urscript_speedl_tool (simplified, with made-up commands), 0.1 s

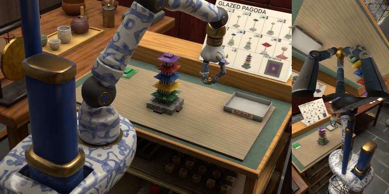R 277 772 1494, -1 100 -1, -96 -1 28, 19, tips 0 -17 147, 16 9 146, -15 9 146. Base. Camera 1777, 2 50 87, 100 -4 0

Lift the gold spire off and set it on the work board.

speedl(in_tool([-0.005, 0.001, 0.215, 0.03, -0.04, 1.54]), a=5)
rq_move(248)
set_thumb([0.000, 0.000, 0.000])
set_index([0.000, 0.000, 0.000])
set_middle([0.000, 0.000, 0.000])
set_base([0.000, 0.000, 0.00])
